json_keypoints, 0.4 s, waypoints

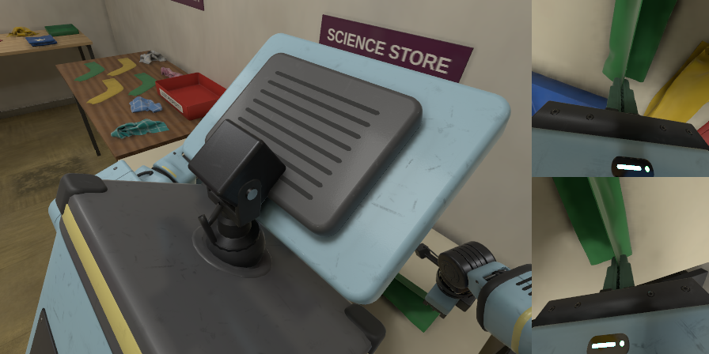R 561 -194 52, 24 -1 -97, 97 -2 24, 2. L 556 42 60, 23 -1 -97, -97 3 -23, 2. Base. Camera 0 -194 714, 53 58 -62, 75 -66 2
{"right": {"points": [532.1, -193.3, 168.1, 550.3, -194.0, 49.0, 571.6, -194.5, 54.3]}, "left": {"points": [528.7, 42.6, 176.7, 545.8, 42.1, 57.4, 567.1, 41.4, 62.5]}, "base": [0.0, 0.0, 0.000]}

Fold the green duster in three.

{"right": {"points": [491.6, -192.5, 143.8, 530.9, -193.0, 29.8, 551.7, -193.4, 39.3]}, "left": {"points": [481.7, 44.6, 146.0, 519.1, 43.4, 31.4, 540.1, 42.7, 40.5]}}
